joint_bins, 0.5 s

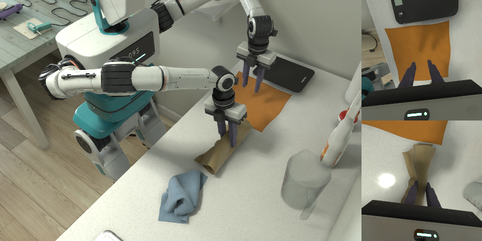R joints 118 -3 -121 74 -62 65 -26, 521 43 955, 19 1 -98, 98 3 19, 26. L joints 126 53 -122 103 -70 84 -45, 451 293 992, 0 0 -100, 100 4 0, 41. Torso joints 339. Base. Camera 864 -595 1837, -44 51 -74, 77 64 -3

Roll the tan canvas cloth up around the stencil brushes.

149 127 116 158 107 101 160 47 128 128 128 128 128 128 128 81 129 128 128 128
